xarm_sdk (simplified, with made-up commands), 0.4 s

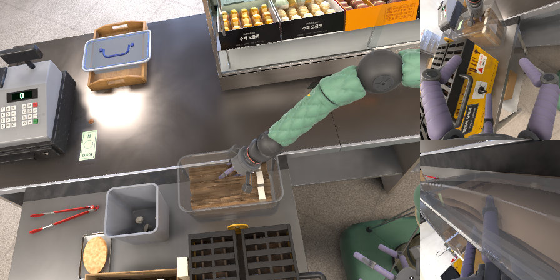R 755 -260 889, 62 -1 -79, -68 -49 -54, 37. L 426 82 1055, 56 -66 -49, -81 -55 -20, 102. Camera 671 205 1999, 10 -48 -87, -99 7 -16
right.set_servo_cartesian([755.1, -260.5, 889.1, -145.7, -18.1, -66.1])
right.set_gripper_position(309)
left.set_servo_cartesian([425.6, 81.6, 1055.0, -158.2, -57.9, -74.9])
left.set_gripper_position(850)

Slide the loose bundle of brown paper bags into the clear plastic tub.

right.set_servo_cartesian([755.3, -259.9, 887.9, -145.8, -18.0, -66.0])
right.set_gripper_position(460)
left.set_servo_cartesian([425.9, 81.6, 1054.9, -158.1, -57.9, -74.9])
